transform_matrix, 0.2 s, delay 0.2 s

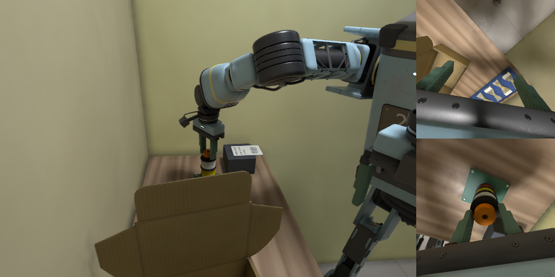R 340 -528 138, 0 0 -100, 5 -100 0, 45. L 429 52 335, 0 1 -100, 0 100 1, 110. Camera 813 119 602, -53 -72 -45, -81 59 1
right matrix: 0.999 0.045 -0.003 0.340 0.045 -0.999 -0.005 -0.528 -0.003 0.005 -1.000 0.138; gripper: 0.045
left matrix: -1.000 -0.002 -0.001 0.429 -0.002 1.000 0.009 0.052 0.001 0.009 -1.000 0.335; gripper: 0.110

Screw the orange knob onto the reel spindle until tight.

right matrix: 0.610 0.792 0.003 0.340 0.792 -0.610 -0.006 -0.528 -0.002 0.006 -1.000 0.139
left matrix: -1.000 -0.001 0.000 0.429 -0.001 1.000 0.009 0.052 0.000 0.009 -1.000 0.336
